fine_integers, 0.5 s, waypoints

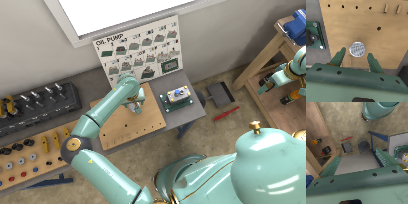R 310 -381 236, 0 0 -100, 0 100 0, 110. L 513 182 98, 0 -1 -100, 19 98 -1, 66. Base. Camera 189 211 953, 33 -13 -94, -38 -93 0
30989,-38079,23571,-1,-31411,-8,11000,51261,18231,9782,-3074,-31256,85,6639,0,0,0

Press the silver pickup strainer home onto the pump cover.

30990,-38106,23557,0,-31414,-3,11000,51328,18503,8493,-2936,-31274,48,6639,7,8,3
